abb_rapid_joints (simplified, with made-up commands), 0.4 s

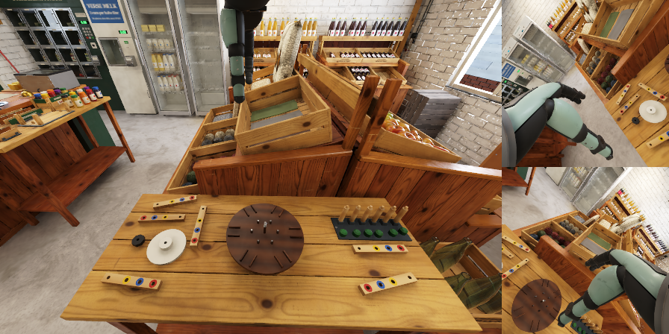R joints 147 44 -86 89 -107 107 -138, 404 20 1347, -1 1 -100, 100 0 -1, 81, tips 13 -10 103, 18 89 104, 3 90 105. L joints -20 109 73 102 144 -117 66, 354 403 1314, 0 0 -100, -100 0 0, 81, tips 13 10 103, 18 -89 104, 3 -90 105. Torso joints 271. Base. Head 1 32. Camera 133 3 1412, 79 1 -61, 1 -100 0
T_ROB_R: MoveAbsJ [146.6,44.4,-85.8,88.8,-106.5,107.4,-138.5], v10, fine, tool0;
T_ROB_R: g_MoveTo 80.6;
T_ROB_R: Set_thumb [12.6,-10.3,103.3];
T_ROB_R: Set_index [17.8,89.0,104.3];
T_ROB_R: Set_middle [3.4,89.6,105.3];
T_ROB_L: MoveAbsJ [-19.9,108.7,72.7,102.0,144.2,-117.3,66.3], v10, fine, tool0;
T_ROB_L: g_MoveTo 80.6;
T_ROB_L: Set_thumb [12.7,10.4,103.3];
T_ROB_L: Set_index [17.8,-89.0,104.3];
T_ROB_L: Set_middle [3.5,-89.5,105.2];
Set_torso [270.6];
Set_base [0.0,0.0,0.0];
Set_head [0.8,32.0];

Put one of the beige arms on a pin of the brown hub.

T_ROB_R: MoveAbsJ [138.8,48.2,-82.6,90.1,-92.8,97.2,-126.7], v80, fine, tool0;
T_ROB_L: MoveAbsJ [-19.9,108.9,72.8,101.9,144.3,-117.3,66.4], v10, fine, tool0;
Set_base [0.0,-0.1,0.0];
